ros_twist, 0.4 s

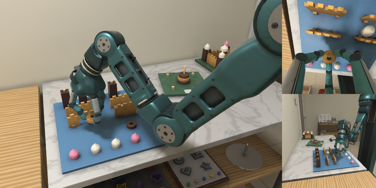R 493 172 80, 0 0 -100, -60 -80 0, 34, tips 0 -24 152, 21 12 152, -23 13 153. Base. Camera -66 398 514, 69 -51 -52, -60 -80 0

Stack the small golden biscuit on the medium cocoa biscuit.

twist: {linear: {x: 0.112, y: -0.178, z: 0.079}, angular: {x: 0.01, y: 0.01, z: -0.44}}
gripper: {position: 0.019}
thumb: {thumb_x: 0.000, thumb_y: 0.000, thumb_z: 0.000}
index: {index_x: 0.000, index_y: 0.000, index_z: 0.000}
middle: {middle_x: 0.000, middle_y: 0.000, middle_z: 0.000}
cmd_vel: {linear: {x: 0.000, y: 0.000}, angular: {z: 0.000}}
